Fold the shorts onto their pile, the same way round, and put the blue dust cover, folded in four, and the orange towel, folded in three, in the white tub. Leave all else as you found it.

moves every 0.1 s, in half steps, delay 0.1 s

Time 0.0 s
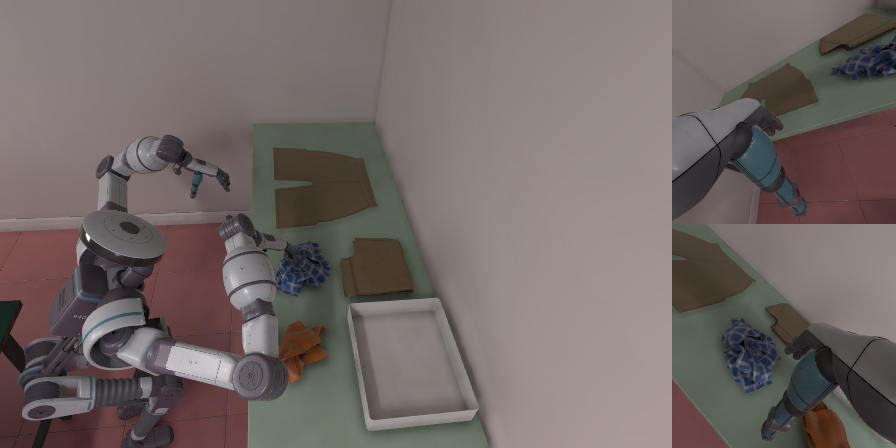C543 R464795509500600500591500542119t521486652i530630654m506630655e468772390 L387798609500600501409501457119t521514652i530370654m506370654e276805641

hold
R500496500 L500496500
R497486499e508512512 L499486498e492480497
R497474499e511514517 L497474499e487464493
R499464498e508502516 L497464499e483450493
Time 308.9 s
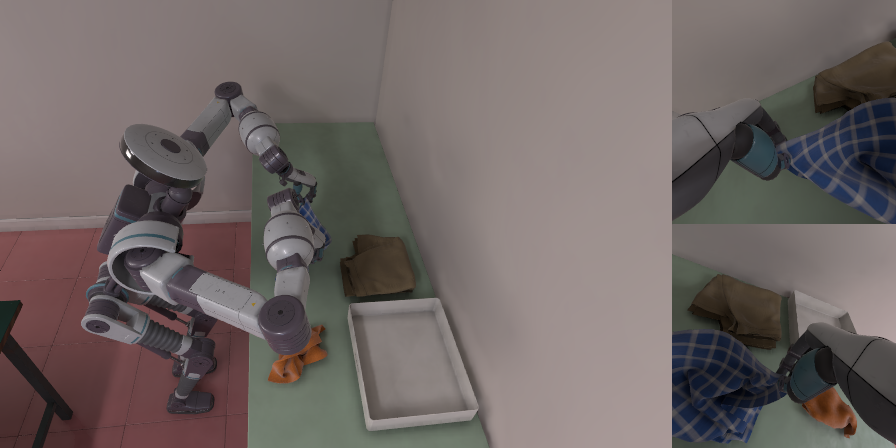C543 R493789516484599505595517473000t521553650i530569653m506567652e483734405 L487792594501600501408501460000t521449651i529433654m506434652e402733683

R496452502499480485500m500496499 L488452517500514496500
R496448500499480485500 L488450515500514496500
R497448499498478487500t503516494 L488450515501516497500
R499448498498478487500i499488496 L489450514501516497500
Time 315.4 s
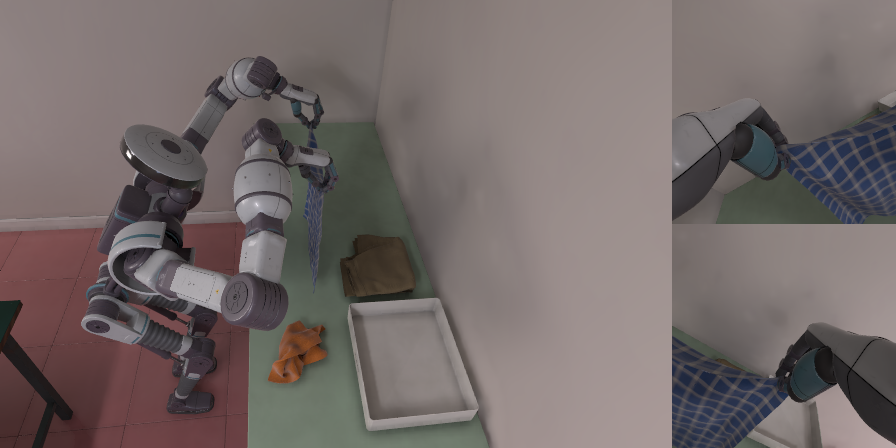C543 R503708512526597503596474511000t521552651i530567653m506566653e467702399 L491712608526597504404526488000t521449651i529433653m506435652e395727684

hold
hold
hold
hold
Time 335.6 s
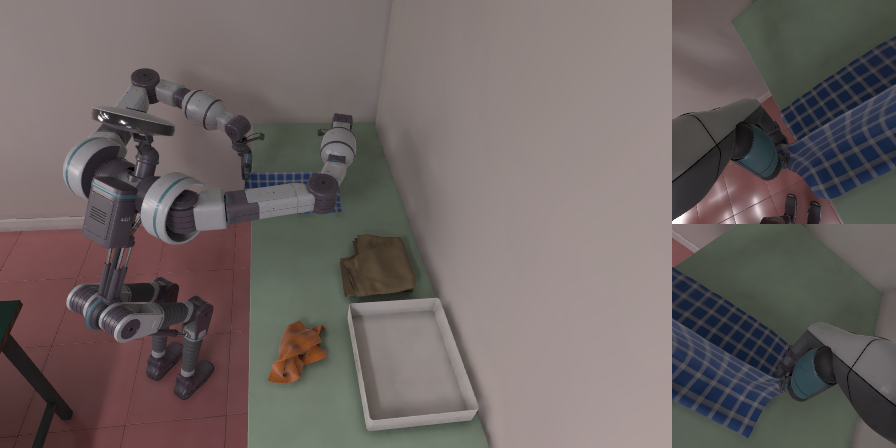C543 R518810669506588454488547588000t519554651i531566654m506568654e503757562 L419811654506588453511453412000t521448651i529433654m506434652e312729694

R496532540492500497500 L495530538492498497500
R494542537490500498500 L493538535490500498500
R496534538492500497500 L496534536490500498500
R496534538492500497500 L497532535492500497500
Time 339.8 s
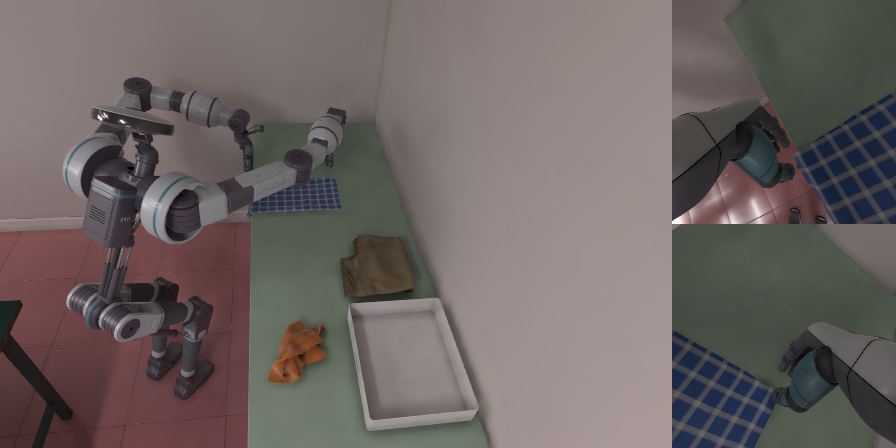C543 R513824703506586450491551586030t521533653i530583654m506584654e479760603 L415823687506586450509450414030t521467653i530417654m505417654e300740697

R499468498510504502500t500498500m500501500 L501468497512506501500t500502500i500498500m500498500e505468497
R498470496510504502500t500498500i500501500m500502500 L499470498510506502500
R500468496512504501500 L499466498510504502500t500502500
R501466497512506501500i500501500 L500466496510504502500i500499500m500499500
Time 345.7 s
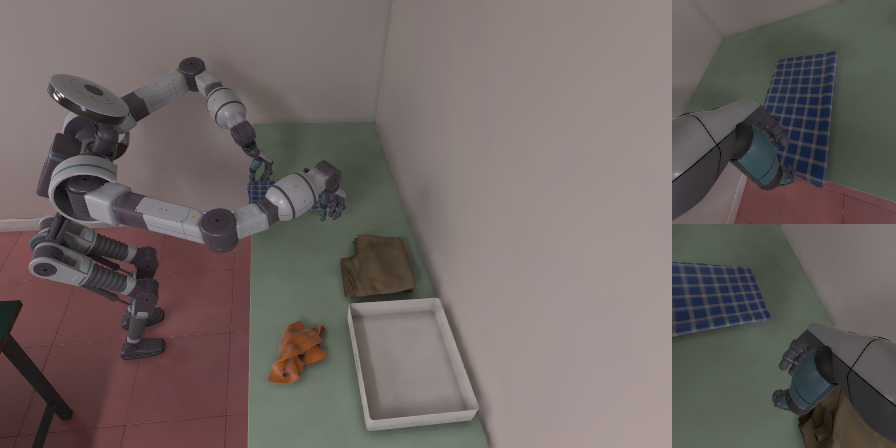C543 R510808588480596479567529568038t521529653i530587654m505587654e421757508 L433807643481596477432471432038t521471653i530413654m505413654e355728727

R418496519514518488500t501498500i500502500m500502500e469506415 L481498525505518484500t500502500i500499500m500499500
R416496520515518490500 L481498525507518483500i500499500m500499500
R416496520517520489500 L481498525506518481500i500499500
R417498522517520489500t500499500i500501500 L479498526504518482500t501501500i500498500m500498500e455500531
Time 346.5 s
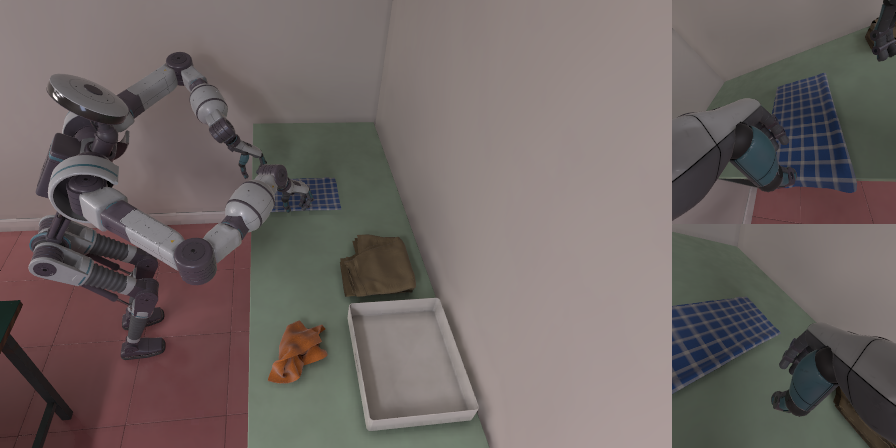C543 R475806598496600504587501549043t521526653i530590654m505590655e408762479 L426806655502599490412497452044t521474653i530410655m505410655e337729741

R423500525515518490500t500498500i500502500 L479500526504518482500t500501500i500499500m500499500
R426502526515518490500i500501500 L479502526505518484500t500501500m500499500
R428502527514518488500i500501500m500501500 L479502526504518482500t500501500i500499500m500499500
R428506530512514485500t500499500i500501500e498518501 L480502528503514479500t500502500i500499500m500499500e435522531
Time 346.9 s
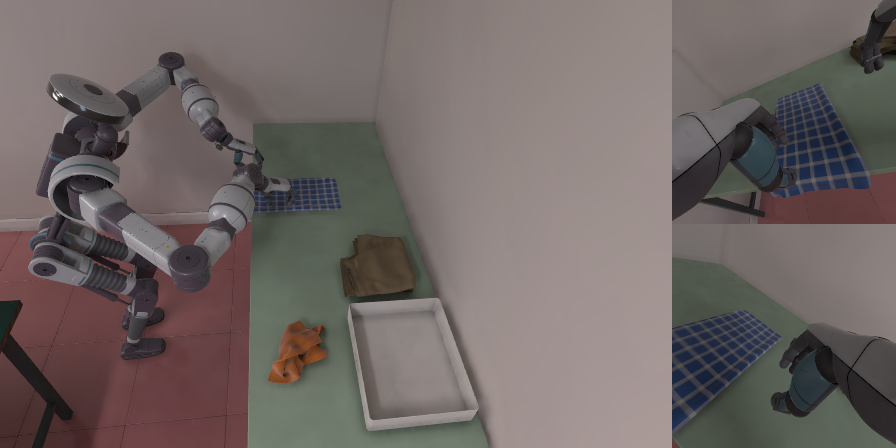C543 R459806604506599516593488536047t521524653i530592654m505592655e404765474 L422806661514599492407511465046t521475653i530409655m506409655e325733748

R423506534512508480500t500498500i500502500m500502500 L477506530502512477500m500499500e430530531
R419510539512506479500i500501500 L475508530501510475500i499498500m500498500
R415512540511506477500i500501500 L473512531500510473500t500501500
R417518544509506478500 L471514532500512473500t500501500
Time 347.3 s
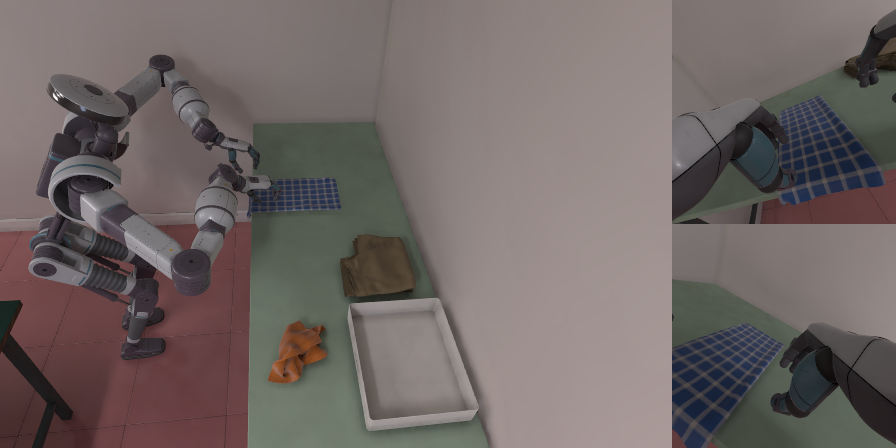C543 R443807612523594524592471527050t521523653i530593654m505593655e404771475 L418807667531595492408528474049t521477653i530407655m506407655e310740755

R420522545509506478500t500499500i500501500m500501500e521552555 L472518534500512473500t500502500i500499500m500499500e410542521
R421526544511506477500i500501500e520556562 L473522531500510473500
R427528541511506477500t500498500i500502500m500501500e515564566 L476524528500510473500i500499500m500499500
R436532537511506477500e509568567 L478526527500510473500t500501500i500499500m500499500
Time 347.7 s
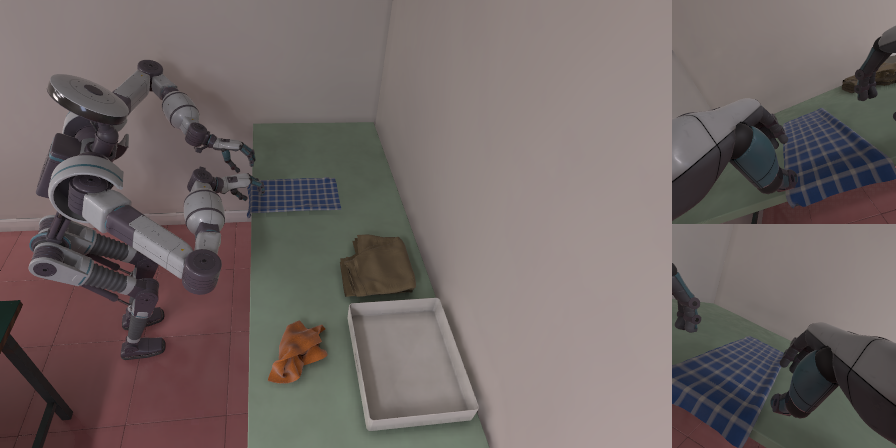C543 R426811621540587530586453520052t521522653i530594654m505594655e408782485 L413811674548587490413546482052t521478653i529406655m506406655e292749760

R446534531509506478500t500498500m500501500 L480528523500510473500t500501500i500499500
R458536523508508476500i500501500 L485530519500512473500t500502500i500498500m500499500
R472538516510508475500i500501500m500502500 L489532514501510475500
R487544509508504476500t500498500i500502500m500503500e486546521 L493540508501506475500t500503500i500497500m500497500
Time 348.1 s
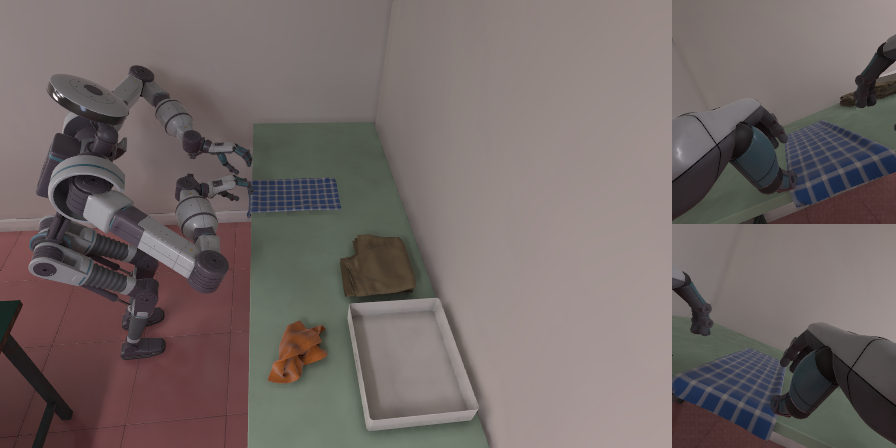C543 R416817628556575534577437512055t521520653i530596654m505595655e408796498 L409816678564576486423563489055t521479653i530404655m506405655e277757761

R495552503504502473500m501502500e486534507 L498548501502504472500t501501500i500499500m500499500
R500564500504500471500t500497500i500503500m501503500e481536503 L502560499504502471500t501503500i500497500m500497500
R503570501504500471500t501498500i500501500m500501500e480538501 L503570501504500471500t500501500i500499500m500499500
R505570502504500476500t501496500i500504500m500503500e482534505 L505570502503500474500t500504500i500496500m500496500
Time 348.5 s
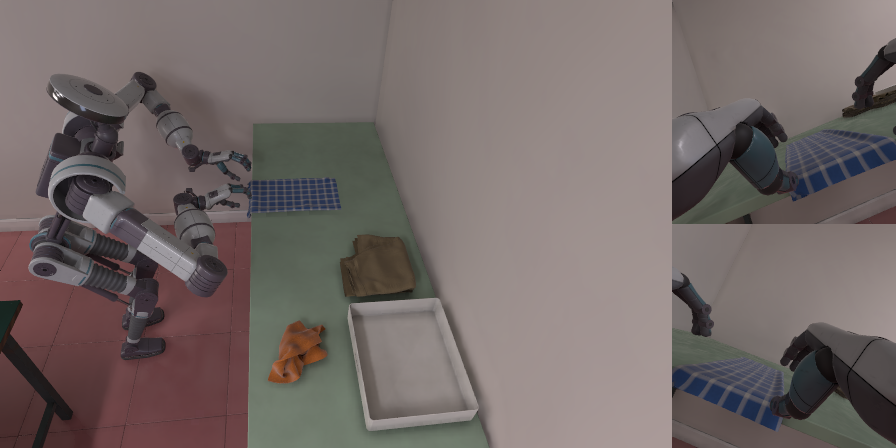C543 R415828628570561537563423508060t521518653i530598654m506599655e405806500 L409826679577562486437577493060t522482653i530402655m506402655e277765761

R507562501503500479500t500499500i500501500m500501500e485528505 L509562500503500479500t500501500i500499500m500499500
R512550501501500484500t500497500i500503500m500503500e491520504 L511550499501500484500t500504500i500497500m500497500
R514538502501500488500 L513536500501500488500
R510518502 L510518502
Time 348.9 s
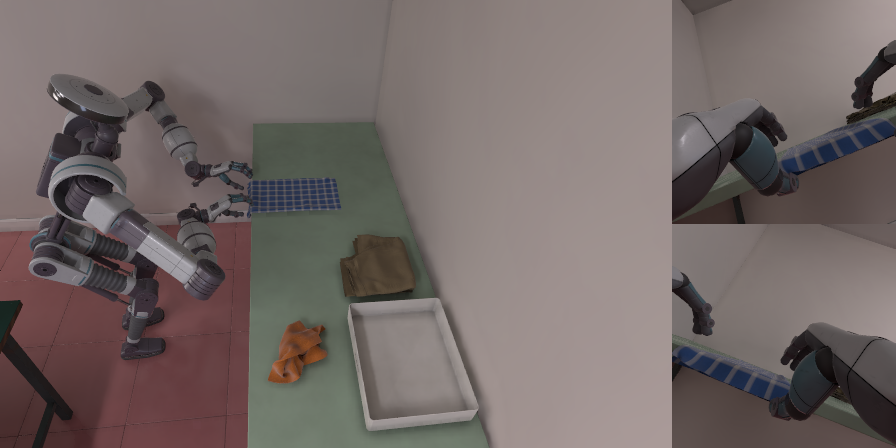C543 R418840629579549538551414506065t521515653i530601654m506601655e402812501 L411838679585550486449586494065t521485653i530399655m506399655e285775759

Lm500499500
hold
hold
hold
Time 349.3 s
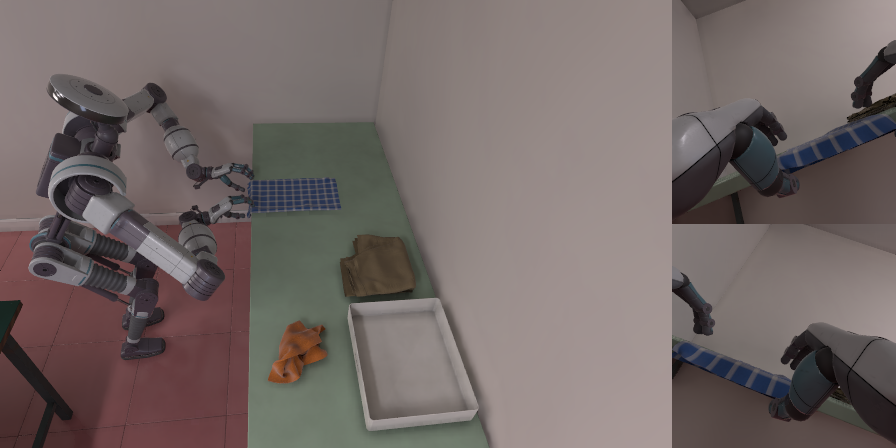C543 R418841629579548538549413506067t521514653i530602654m506602655e401813502 L412839679586549486450586494068t521486653i530398655m506398655e287777758

R502502499
L501500502
R500500500 L501500502
L501500502
hold
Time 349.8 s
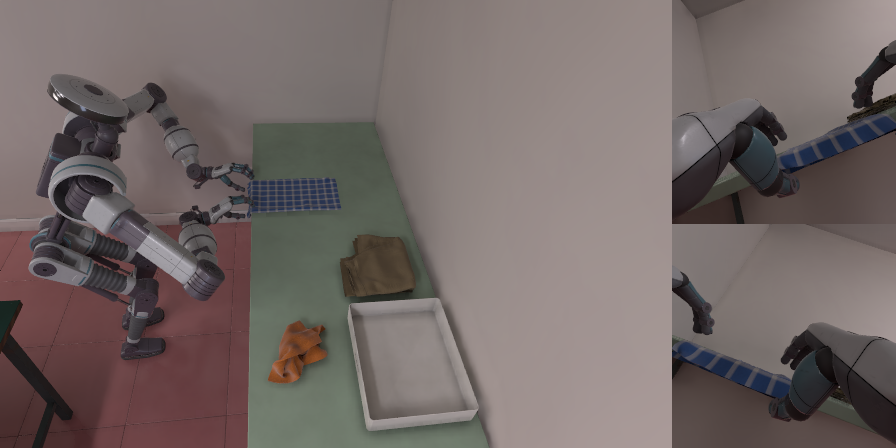C543 R419841629579548538550413506067t521514653i530602654m506602655e401813502 L412840679586549486450586494068t521487653i530398655m506398655e287777758

hold
R501502502 L503502501
R504504503 L506504499
R505506502 L510506497499500498500
R507506501 L510506497
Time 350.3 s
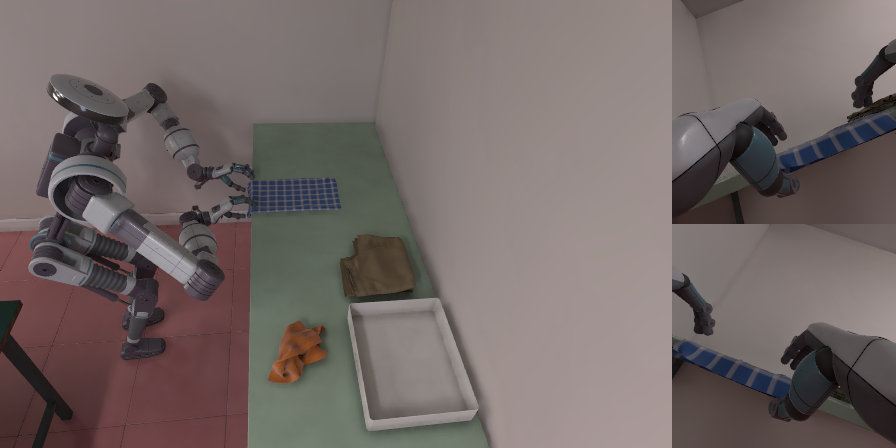C543 R419842629579548538550413506067t521514653i530602654m506602655e401813502 L413840679586549486450586494068t521487653i530398655m506398655e288778758

R508506503 L510506497
R506506504 L510506497
R506504504 L508506498
R507504501 L509504500e514500497
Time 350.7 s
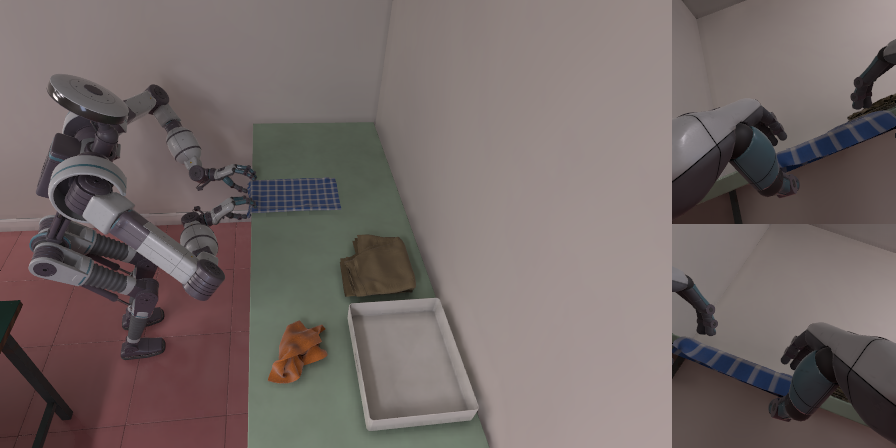C543 R420843630579548538550413506067t521514653i530602654m506602655e401813502 L415841678586548486451587494068t521487653i530398655m506398655e290779757

R509502500 L512502501
R512502501 L512500501
R512500501e505490502 L512500501
R510500502 L512500501
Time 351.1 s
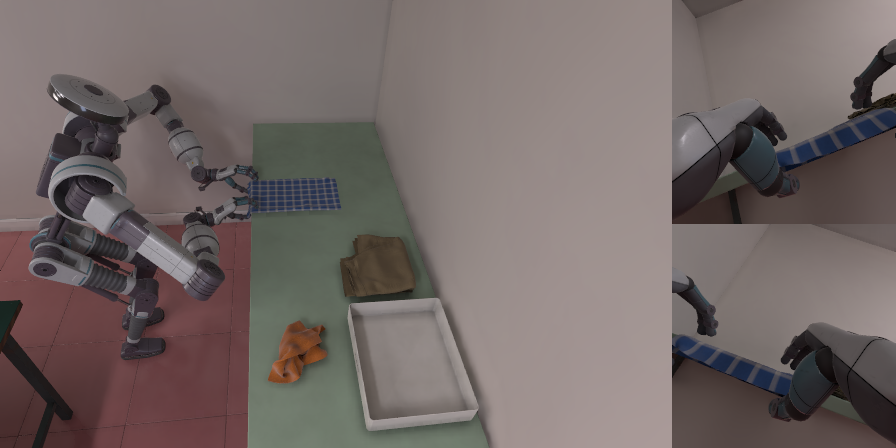C543 R423844630579548538550413506067t521514653i530602654m506602655e401813502 L418842679586548486451587494068t521487653i530398655m506398655e293779757

R510498502 L512500501
R512500501 L510502502
R512500501 L511500504
R512500501 L513500503
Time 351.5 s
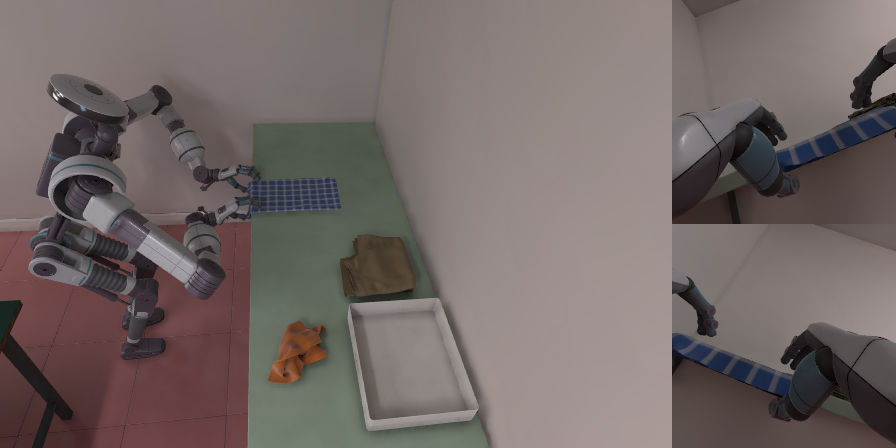C543 R425844630579548538550413506067t521514653i530602654m506602655e402812502 L420842679586548486451587494068t521487653i530398655m506398655e294779757

R512500501 L512500501
R513500503 L510500502
R511500504 L510500502
R510500502 L512500501
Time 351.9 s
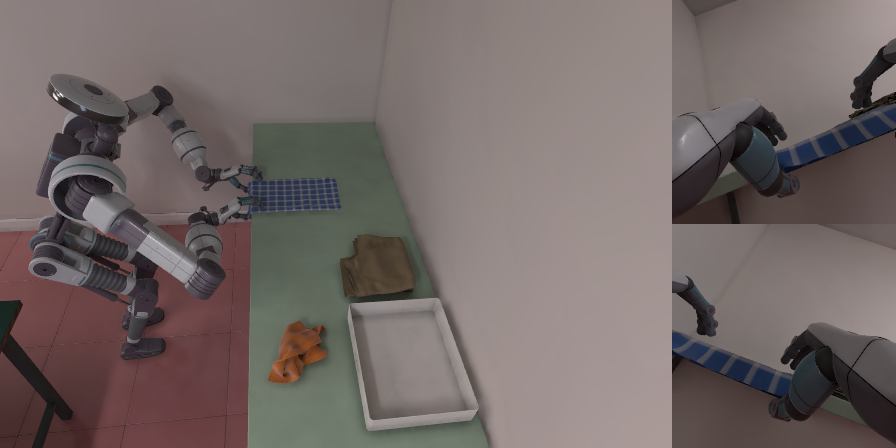C543 R428844631579548538550413506067t521514653i530602654m506602655e402811502 L423842679586548486451587494068t521487653i530398655m506398655e296780756

R512500501 L512500501
R512500501e507490501 L512498501
R507496501 L509496500
R505492502 L506492499
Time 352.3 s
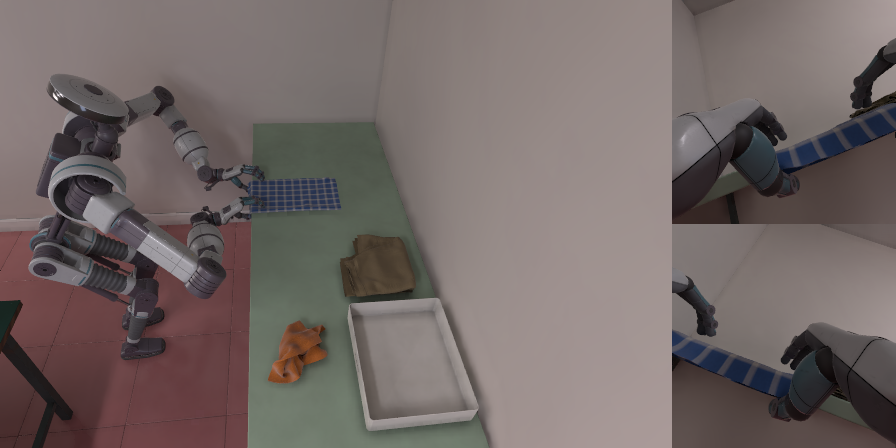C543 R430843631579548538550413506067t521514653i530602654m506602655e403810502 L425842680586548486451587494068t521487653i530398655m506398655e297780756

R504490500m500499500 L504490500t500499500
R502490499m500500499 L500492500
R497494499t500502500m500499500 L496496500
R493496499 L491498500
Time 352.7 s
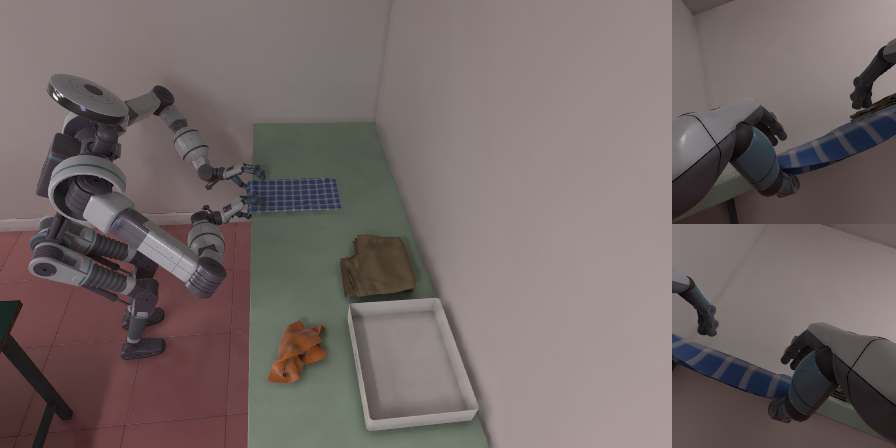C543 R431842631579548538550413506070t521512653i530602654m506602654e404809502 L426840679586548486450587494068t521486653i530398655m506398655e297779756

R488496499t500504500 L488498499e498494501
R488498499 L488498499
R488500499i500499500 L490498498t500499500m500501500
R488500499t500505500i500497500m500498500 L488498499t500495500i500503500m500502500
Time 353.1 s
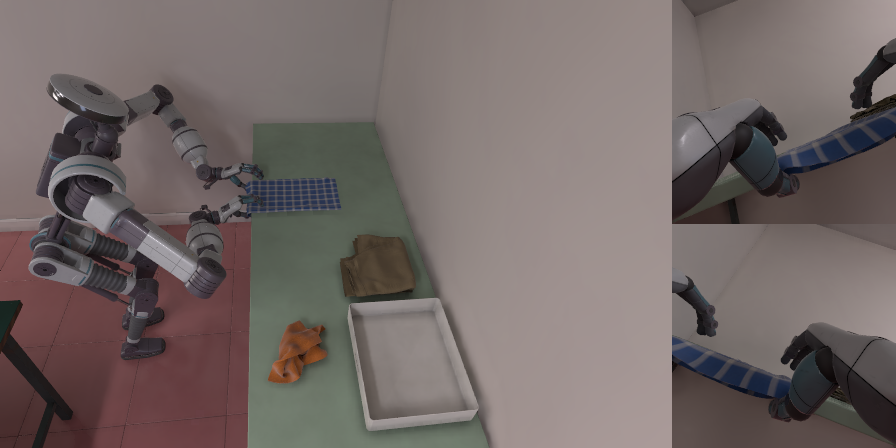C543 R428841631579548538550413506067t521514653i530602654m506601655e403810502 L423839679586548486451587494068t521486653i530398655m506398655e296778756

R487498497t500502500i500499500m500499500 L488498499t500492500i500505500m500503500
R487496497t500499500i500498500m500498500 L488496499t501489499i500507499m500504499
R488494499t500503500i500498500 L490494498t501487499i500508499m500505499
R491494500t501507500i500496500m500498500e504496503 L490492498t500501500i500498500m500501500
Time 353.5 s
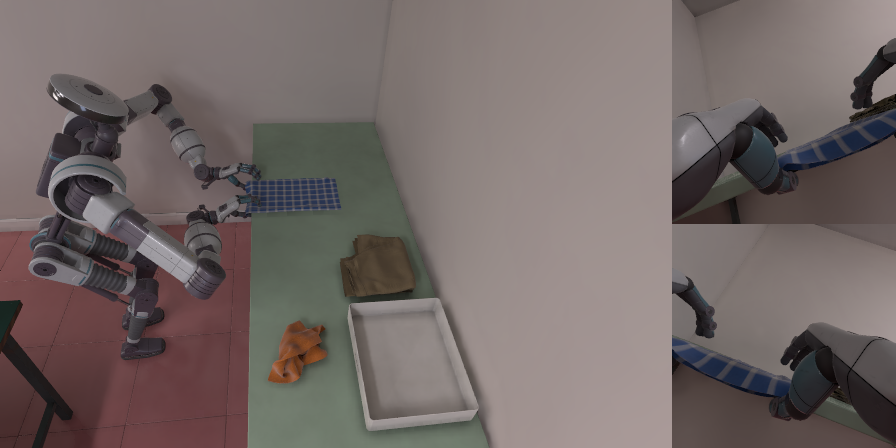C543 R426841630579548538550413506064t521515653i530599654m506599655e403811501 L421839679586548486450587494057t522480653i530405654m506402654e294778757

R493494499t500501500i500499500e505494502 L493492499t500501500i500499501
R493492499t500501500i500498500m500498500 L495492498t499504500i500498500m500500501
R493492499t500504500i500497500m500498500 L495492498t500499500i500502500m500502500
R495490498t500501500i500499500 L493490499i500501500m500501500
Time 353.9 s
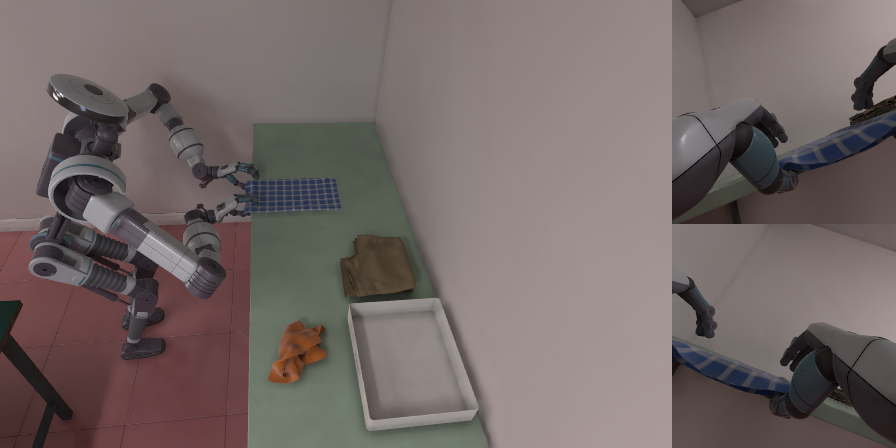C543 R424839630579548538550413506058t522519653i530597654m506597655e403810502 L419837679586548486450587494056t521480653i530404654m506403655e292778757

R495490498t500503500i500497500m500496500 L494490501t500499500m500501499
R496490500i500499500m500499500 L496490500t500497500i500503500m500504500
R497492499t500509499i500494499m500497499 L497492499t500495500m500502500
R498494501t500501500i500498500m500498500 L499494498t499500500i501500500m500500501
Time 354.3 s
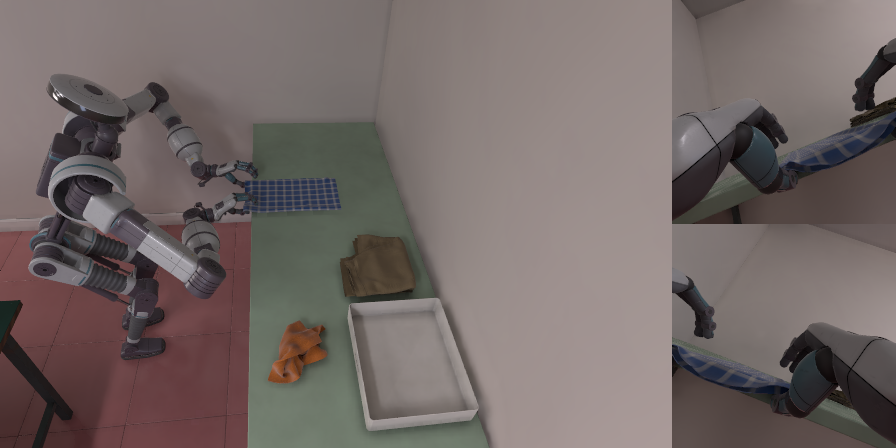C543 R423837630579548538550413506051t522522653i530594654m506594655e403810501 L418835679586548486450587494051t522478653i530407654m506406654e291777758

R498494501t500502500i500496500m500495500 L500494500t500498500i500502500m500502500
Rt500503500m500499500 Li500501500m500501500
Rt500499500i500501500 Lt501489498i500507499m500504499
Rt500502500i500499500m500497500 Lt500499500i500501500m500502500
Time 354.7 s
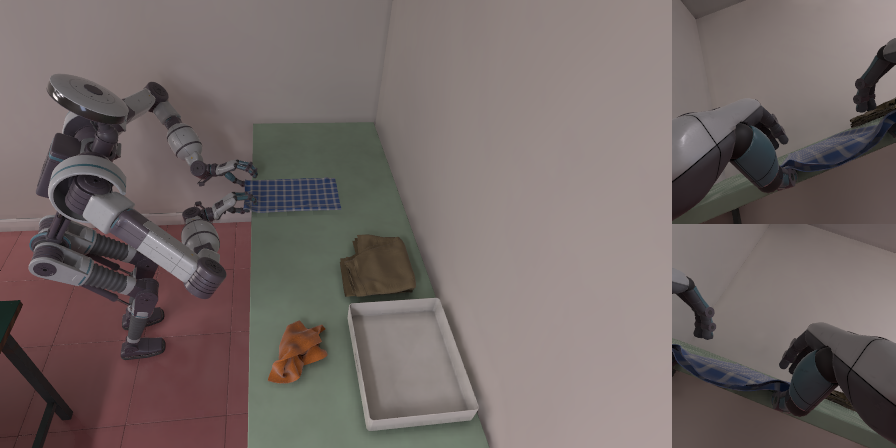C543 R423836630579548538550413506043t522527653i530589654m506591654e403810502 L418834679586548486450587494047t522475653i530409654m506407655e290776758

Ri500499500m500499500 Lt500498500i500503500m500505500
Rt500509499i500494500m500498500 L500498500t500499500i500501500m500501500
R500498500t500501500i500499500m500498500 Lt500491498i500506499m500502499
Rt500501500i500499500m500499500 Lt499500500i500500501m500502500
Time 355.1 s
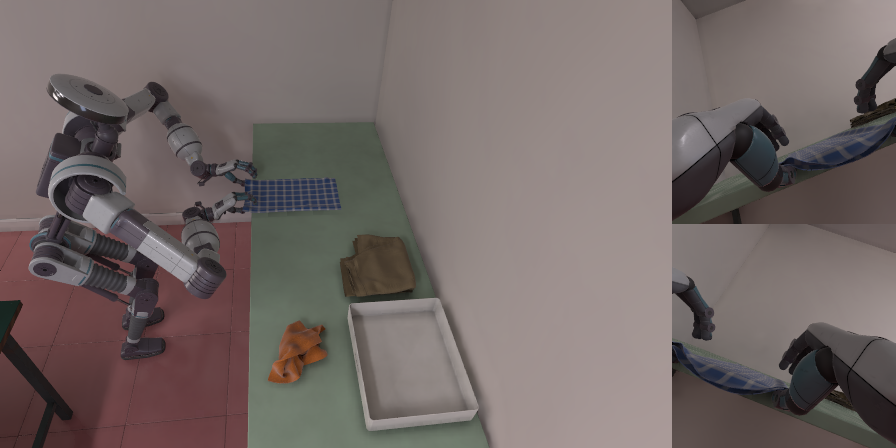C543 R423836630579548538550413506037t522531653i530587654m506589654e403810501 L418834679586548486451587494038t522470653i530412654m506411654e290776758

Rt500508499i500495499m500496499 Lt500500501i500500501m500501500
Rt500499500i500499500m500499500 Lt500495500i500504500m500503500
Rt500503500i500498500m500498500 Lt500502501i500501500m500500501
Rt500495501i500503501m500500501 Li500499500
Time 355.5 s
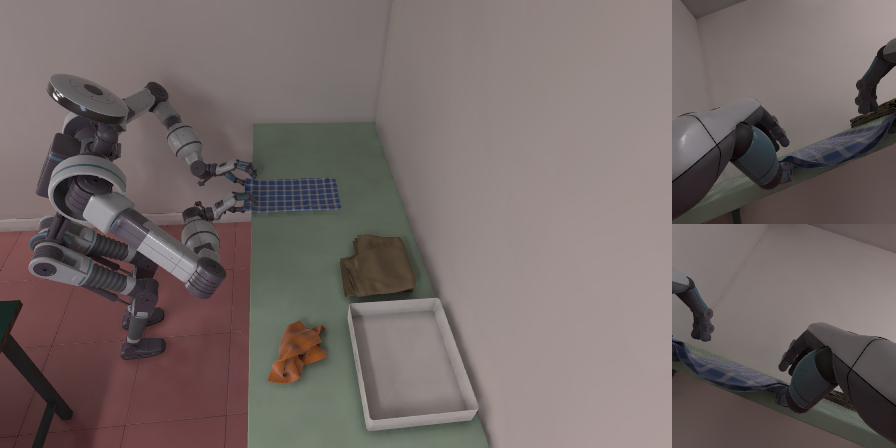C543 R423836630579548538550413506032t522533652i530585654m506587654e403810501 L418834679586548486451587494031t522466652i530416654m506414654e290776758

hold
hold
Lm500500499
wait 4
R498502501t500501500i500499500m500499500 L499502498t500498500i500502500m500502500
Rt500505499i500496499m500498499 L497504499t500496499m500501500
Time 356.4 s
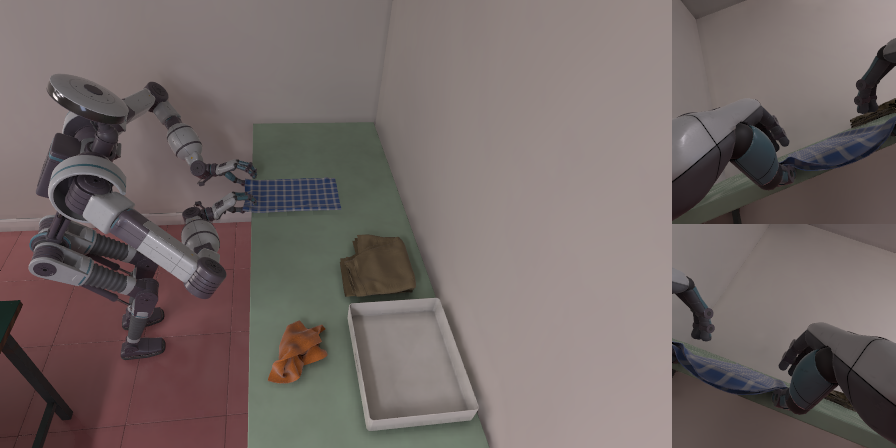C543 R423836630579548538550413506037t522529653i530587655m506587655e403810501 L418834679586548486451587494037t521471653i530414655m506413654e290776758

R497504499t500502500i500498500m500498500 L497504499t501488498i500507499m500503500
R497504499t500504500i500496500m500495500 L497504499t500497500i500502500
R497504499i500496500 L497504499502500499500t500498500i500504500m500504500
R497504499t500504500i500495500m500495500 L497504499t499499501i500503501m500504501
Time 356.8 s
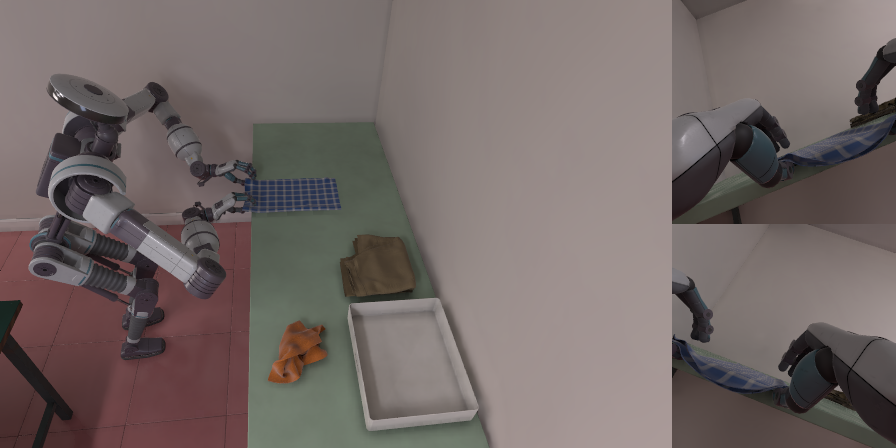C543 R422837630579548538550413506031t522533653i530584655m506584655e403810502 L417835678586548486451587494026t522463652i530419654m506416654e290776758

R497504499t500503500i500496500m500496500 L497504499i500504500m500504500
R497504499t499503500i500496500m500495500 L497504499t500497500i500504500m500505500
R498504501t499503500i500496500 L497504499t500496500i500504500m500505500
R498504501t500504500i500495500m500496500 L497504499t501496499i500503499m500501500
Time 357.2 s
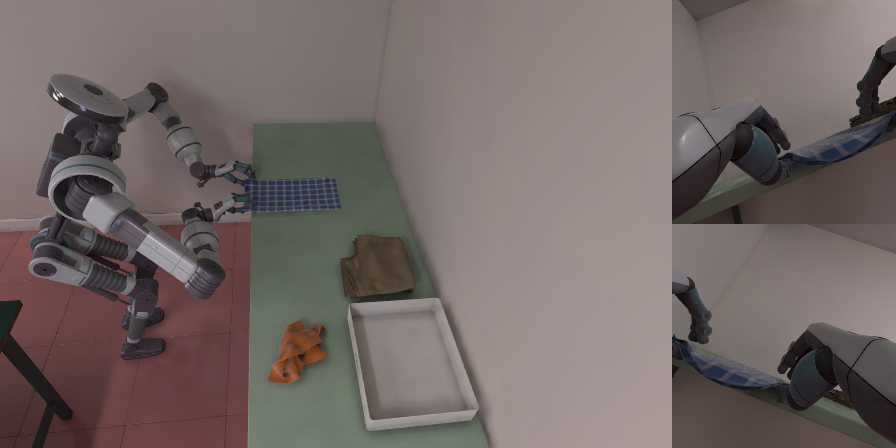C543 R422837630579548538550413506021t522537653i530578655m506578655e403811502 L417836678587548487451587494020t521462653i530422655m506421654e290777758

R497504499t500504500m500497500 L498504501t500500501i500502500m500501500
R497504499t500504500i500496500m500496500e504496500 L498502501t500498500i500504500m500504500
R497502499t500504500i500497500m500497500 L496502500t500496500m500505500e504496500
R498502501t500504500i500496500m500496500 L496504500t500494500i500505500m500505500
